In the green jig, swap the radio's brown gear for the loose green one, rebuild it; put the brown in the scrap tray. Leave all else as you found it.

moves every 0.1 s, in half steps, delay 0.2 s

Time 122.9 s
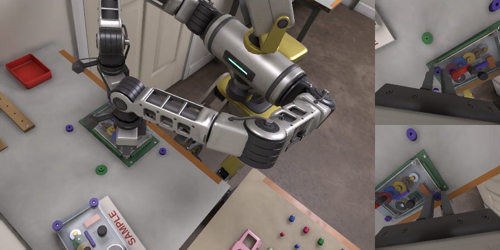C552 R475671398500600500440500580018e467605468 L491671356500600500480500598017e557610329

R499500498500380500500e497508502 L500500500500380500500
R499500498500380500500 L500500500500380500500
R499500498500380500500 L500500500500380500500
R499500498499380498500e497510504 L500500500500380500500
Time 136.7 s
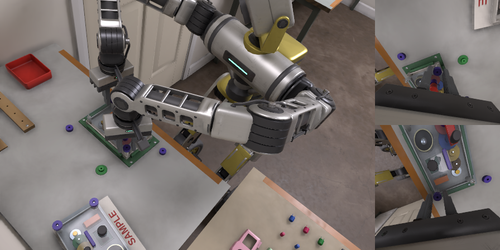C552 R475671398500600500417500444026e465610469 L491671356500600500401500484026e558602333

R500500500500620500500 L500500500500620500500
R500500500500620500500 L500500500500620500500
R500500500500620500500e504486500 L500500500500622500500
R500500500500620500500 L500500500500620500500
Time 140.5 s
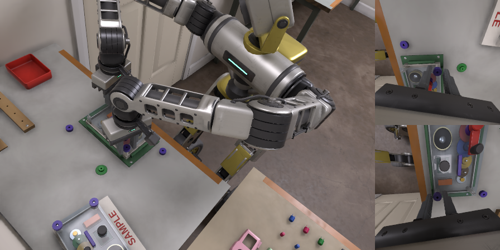C552 R475671398500600500450500413026e465611469 L491671356500600500419500442028e557601334

R500500500500550500500e503488501 L502500499500550500500
R500500500500594500500 L502500499500594500500
R500500500500616500500 L500500500500616500500
R500500500500620500500 L500502500500620500500
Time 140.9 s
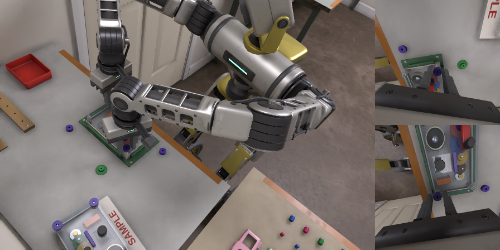C552 R475671398500600500431500428026e465611469 L491671356500600500407500463025e558601333

R500500500500622500500e505484497 L500500500500620500500
R500500500500620500500 L500500500500620500500
R500500500500620500500 L500500500500620500500
R500500500500620500500 L500500500501620502500
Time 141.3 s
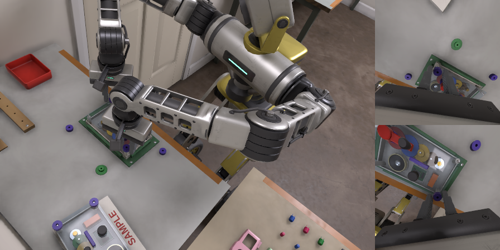C552 R475671398500600500400500508026e466608469 L491671356500600500413500549025e557606331

R500500500500620500500e505482497 L500500500501620502500
R500500500500620500500 L500500500500620500500
R500500500500620500500 L500500500500622500500
R500500500500620500500 L500500500500622500500
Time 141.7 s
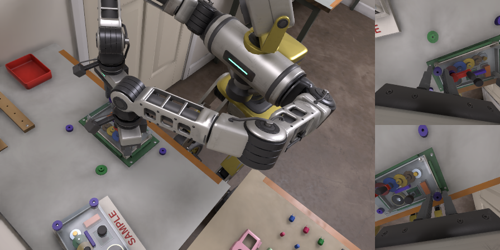C552 R475671398500600500444500583026e467606469 L491671356500600500483500599025e557610329

R500500500502620499500e507482496 L499500498500620500500
R500500500502620499500 L500500500500620500500
R500500500500620500500 L500500500500620500500e499508498
R500500500500612500474 L500500500500612500475
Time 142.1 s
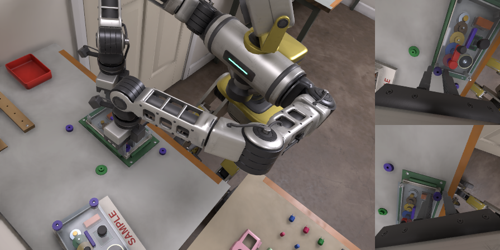C552 R475671398500600500529500596026e468603468 L491671356500600500567500575025e557613328

R500500500500572500500 L500500500500570500500
L500500500500526500500
R500500500500504500500
hold
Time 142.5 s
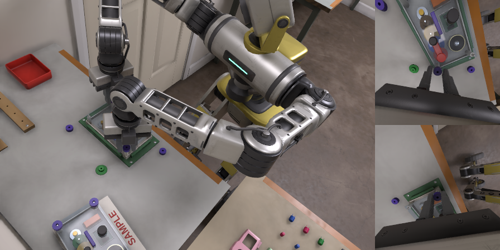C552 R475671398500600500581500558019e469600468 L491671356500600500598500519025e557615328

hold
hold
hold
R500500500500492500500 L500500500500492500500
R500500500500450500500 L500500500500450500500
